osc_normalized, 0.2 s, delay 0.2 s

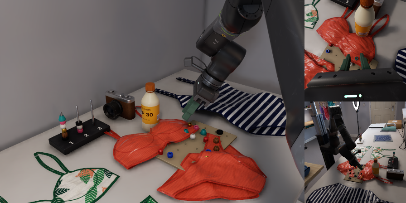R 635 -304 87, 36 35 -86, 69 -72 0, 29. Base. Camera 77 274 526, 70 -55 -45, -62 -78 -1

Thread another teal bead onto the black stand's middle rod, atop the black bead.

[-0.003, 0.003, -0.037, 0.000, 0.000, 0.000, 0.47, 0.000, 0.000, 0.000]
